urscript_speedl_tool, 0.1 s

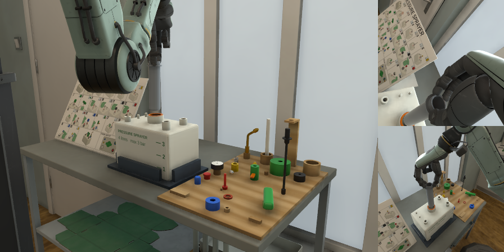R -103 43 984, 0 100 1, -6 -1 100, 25, tips 19 34 148, 31 77 150, 7 78 149, -13 51 68. Base. Camera 385, 0 24 97, 100 1 0

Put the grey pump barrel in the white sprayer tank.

speedl(in_tool([0.000, 0.000, 0.000, 0.00, 0.00, 0.00]), a=5)
rq_move(233)
set_thumb([-0.005, -0.015, 0.005])
set_index([0.000, 0.010, 0.000])
set_middle([0.000, 0.010, 0.005])
set_ring([0.000, 0.000, 0.000])
set_base([0.000, 0.000, 0.00])
